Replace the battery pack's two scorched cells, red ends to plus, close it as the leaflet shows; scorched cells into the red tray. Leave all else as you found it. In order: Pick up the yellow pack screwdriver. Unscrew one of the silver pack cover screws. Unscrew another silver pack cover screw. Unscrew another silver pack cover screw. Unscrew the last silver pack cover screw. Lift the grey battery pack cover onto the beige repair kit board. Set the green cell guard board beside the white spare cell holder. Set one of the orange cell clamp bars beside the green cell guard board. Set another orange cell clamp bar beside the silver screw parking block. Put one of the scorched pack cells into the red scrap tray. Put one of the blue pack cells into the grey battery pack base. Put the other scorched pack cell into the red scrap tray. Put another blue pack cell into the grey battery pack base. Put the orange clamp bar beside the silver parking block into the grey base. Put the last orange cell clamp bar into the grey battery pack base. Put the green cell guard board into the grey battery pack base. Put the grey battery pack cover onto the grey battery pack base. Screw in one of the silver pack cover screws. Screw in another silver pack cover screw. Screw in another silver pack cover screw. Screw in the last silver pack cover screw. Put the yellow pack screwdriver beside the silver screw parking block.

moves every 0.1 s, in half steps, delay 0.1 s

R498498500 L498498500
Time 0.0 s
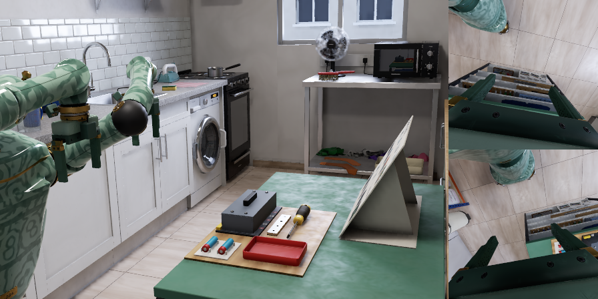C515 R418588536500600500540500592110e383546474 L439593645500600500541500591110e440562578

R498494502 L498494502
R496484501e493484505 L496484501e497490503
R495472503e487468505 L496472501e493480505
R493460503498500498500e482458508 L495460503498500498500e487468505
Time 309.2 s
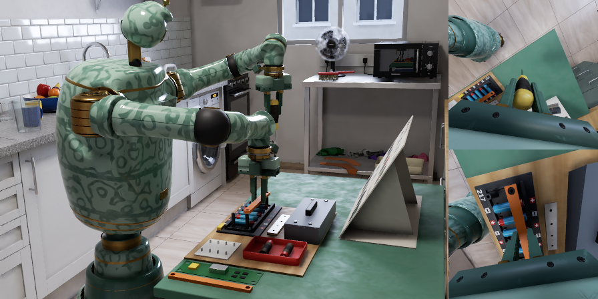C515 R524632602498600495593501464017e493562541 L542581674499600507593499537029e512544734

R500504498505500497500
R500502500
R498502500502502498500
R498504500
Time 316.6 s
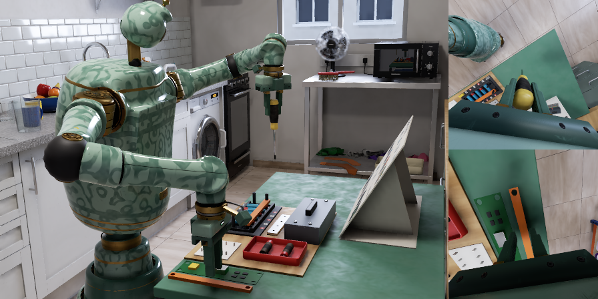C515 R493640510500600500461500408028e426565489 L542581673499600507593498537029e512544733

R498526502
R498524500
R498516500
R500506500
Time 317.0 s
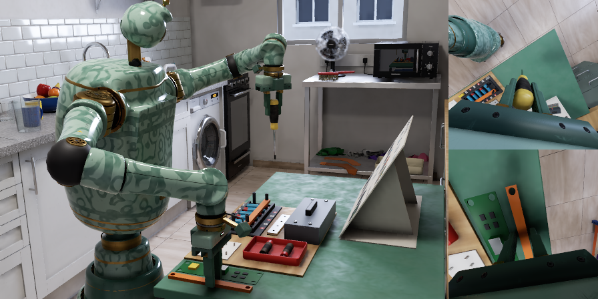C515 R492646509500600500461500408028e427567489 L542581673499600507593498537029e512544733

hold
R500498502500500500472
hold
hold
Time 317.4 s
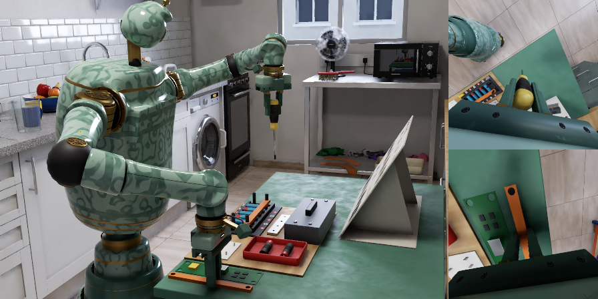C515 R492646510500600500461500408017e427568489 L542581673499600507593498537029e512544734

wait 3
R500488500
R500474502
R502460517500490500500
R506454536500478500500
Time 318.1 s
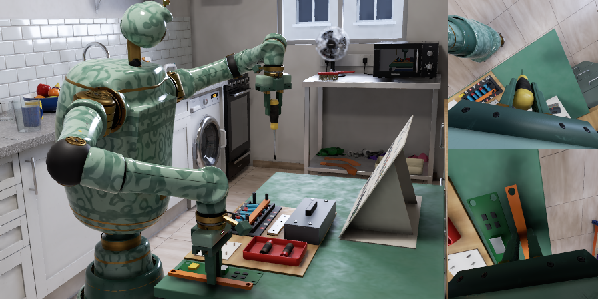C515 R493643510500600500461500408017e426567489 L542581673499600507593498537029e512544734

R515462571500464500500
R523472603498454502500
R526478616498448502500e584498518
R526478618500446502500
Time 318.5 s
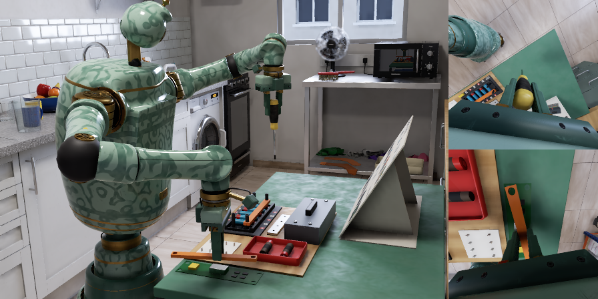C515 R496635524500600499486499401017e434566490 L542581673499600507593498537029e512544733

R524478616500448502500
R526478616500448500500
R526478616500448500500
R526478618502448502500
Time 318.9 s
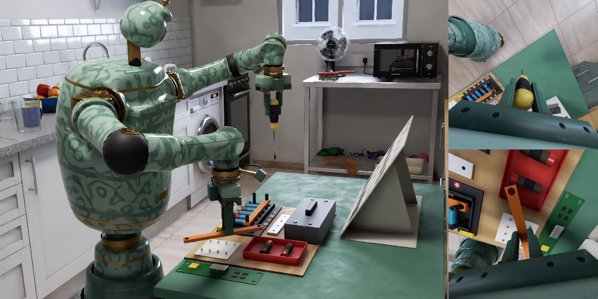C515 R502630550500600498526498404017e455565497 L542581673499600507593498537029e512544733

R526478618502448502500
R526478616500448502500
R526478616500448500500
R524478616502448500500
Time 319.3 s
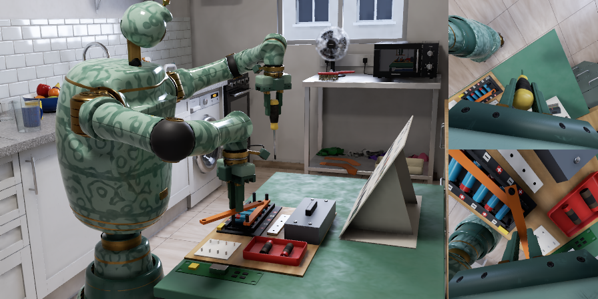C515 R508626576499600496562498422017e476562513 L542581673499600507593498537029e512544733

R523480609502450502500
R522486597500456502500
R515502571502466500500
R509520543502476500500
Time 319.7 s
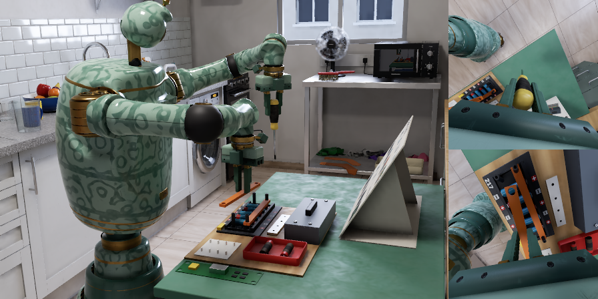C515 R513622600498600495587499450017e490558534 L542581674499600507593498537029e512544733

R506536518502482500500
R503540505500488498500
R500524500500494498500
R498506500
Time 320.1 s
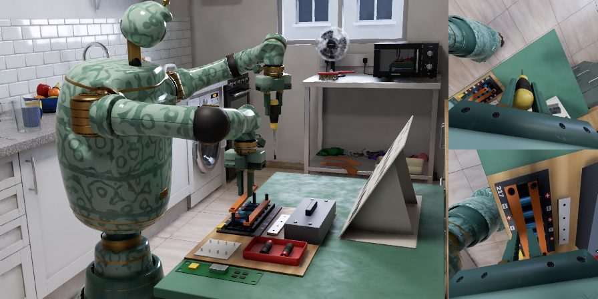C515 R515629605499600496593500464017e493561540 L542581673499600507593498537029e512544734

hold
hold
hold
R500502500498502502500
R500504500498504502500
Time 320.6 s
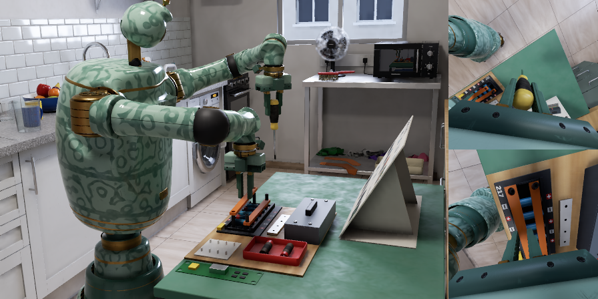C515 R515630605499600496593499464017e493562540 L542581674499600507593498537029e512544734

R498502502498504502500
R498502500
R498502500
hold
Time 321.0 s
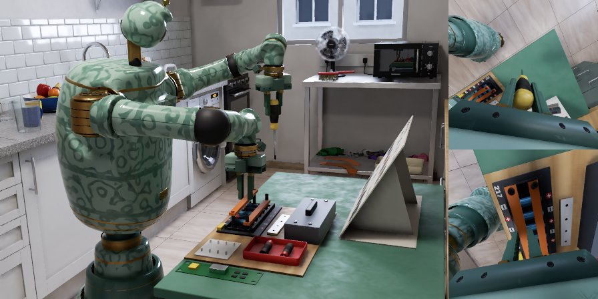C515 R515631605498600494593500462017e493562541 L542581674499600507593498537029e512544734

R498500502498500500500
R498500502498500502500
hold
R500502500
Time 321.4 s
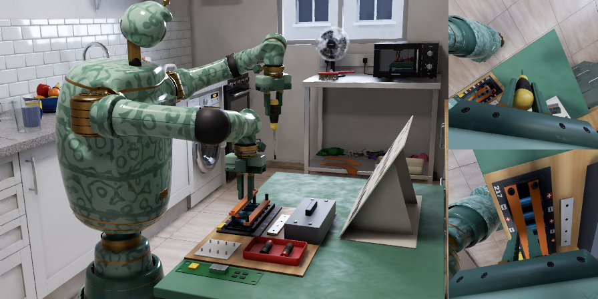C515 R515631606497600493593500463017e493562542 L542581674499600507593498537029e512544734

R500504500502502498500
R498506500505502497500
R498504500505500497500
R500504500504500499500
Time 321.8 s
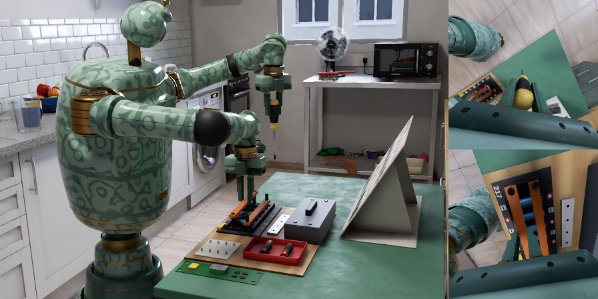C515 R515632605499600495593499463017e493563541 L542581673499600507593498537029e512544734

R498502500504502501500
R498500500502502500500
R498502500
R498502500500502498500
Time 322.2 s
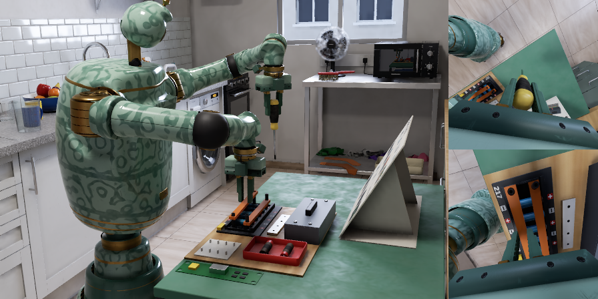C515 R515633606499600497593500463017e492564540 L542581674499600507593498537029e512544734

hold
hold
R500492500500500502500
R498486502
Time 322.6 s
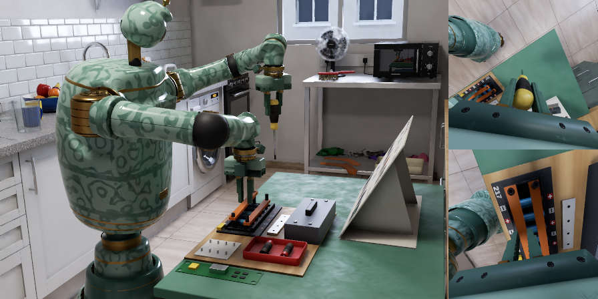C515 R515633605499600497593500462017e492564540 L542581674499600507593498537029e512544734

R498482502498502502500
R498482500496502501500
hold
R498496502
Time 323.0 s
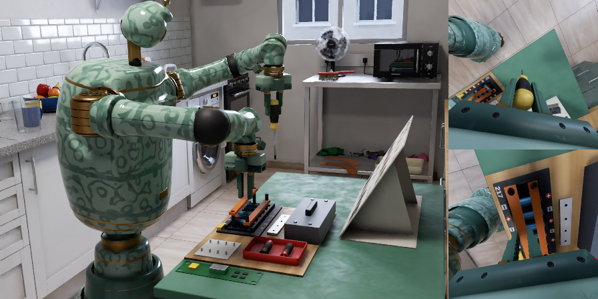C515 R515629606498600495593500462017e493562540 L542581674499600507593498537029e512544734

hold
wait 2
R496502499
R496506501498502502500
R498506502
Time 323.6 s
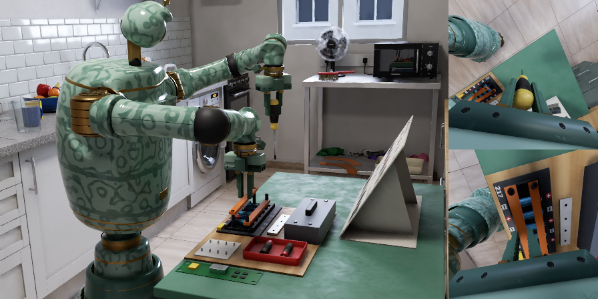C515 R515630605498600495593500462017e493562541 L542581674499600507593498537029e512544734

R498504502
R496502501500502502500
hold
R498500502
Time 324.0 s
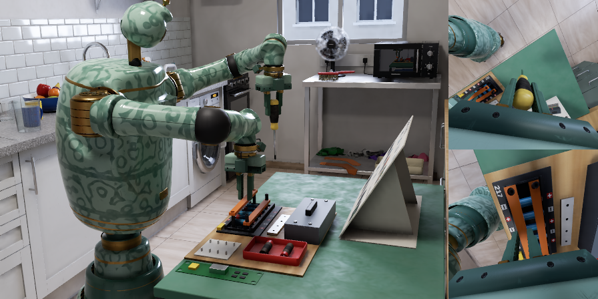C515 R515631606497600493593500463017e493562542 L542581673499600507593498537029e512544734

R498502502
R498502502498502500500
R498502500
R498502500502502500500
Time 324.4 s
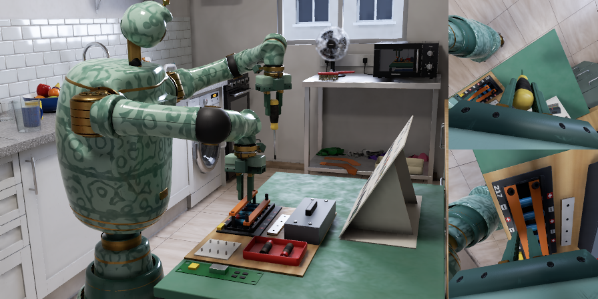C515 R515631606498600492593499463017e493562543 L542581673499600507593498537029e512544734

R498504500504502499500
R498506500506502499500
R498504500506500499500
R498502502504502499500
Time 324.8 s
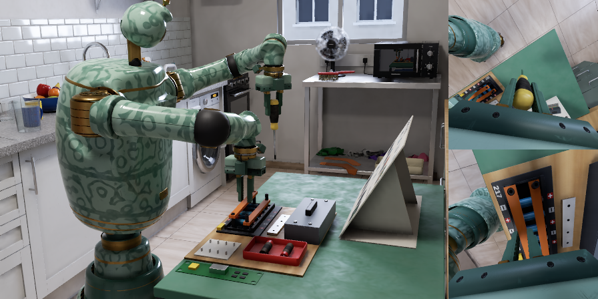C515 R515632606498600495593500462017e493563541 L542581673499600507593498537029e512544734

R498502502502504498500
R496502501
R496502499502500500500
hold
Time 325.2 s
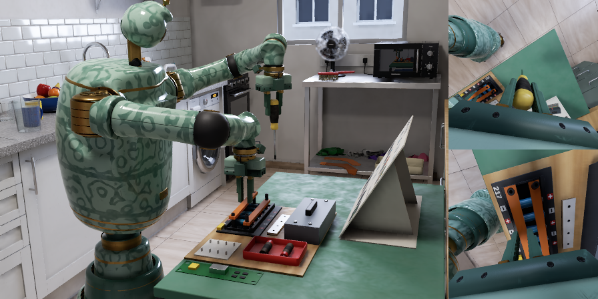C515 R515633606499600496593500462017e493564540 L542581674499600507593499537029e512544734

hold
hold
R500500502
R500504502
R498508502
